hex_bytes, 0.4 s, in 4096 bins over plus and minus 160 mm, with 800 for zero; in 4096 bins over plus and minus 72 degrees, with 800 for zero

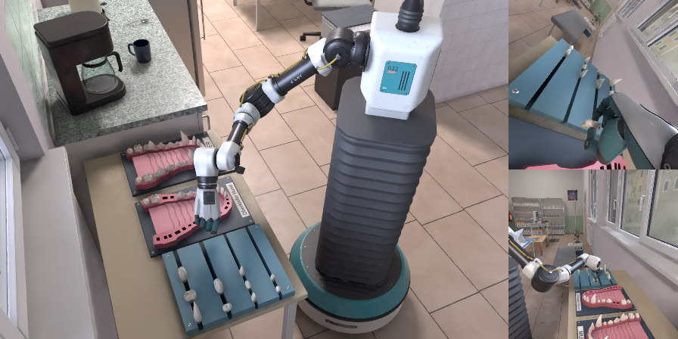R -138 1103 878, -14 99 -7, 18 -5 -98, 3, tips 18 33 107, 19 58 108, 7 44 65, -10 42 58, -22 41 53. Base. Camera 1145, 0 69 72, 100 0 0

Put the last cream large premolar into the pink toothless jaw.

5FC5F78557B381D5ADFFF800800800800800800800800800800800800800800800800800800
